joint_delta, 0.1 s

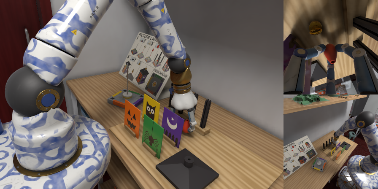R joints -16 36 -17 113 -2 23 48, 524 -33 54, 16 -18 -97, 70 -67 24, 26, tips 0 -22 147, 18 10 147, -18 10 147. Torso joints 515. Base. Camera 36 -435 496, 50 73 -46, 84 -54 5

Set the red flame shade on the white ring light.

R494440514497485559464485t500507497i493496498m507496497 B500500500
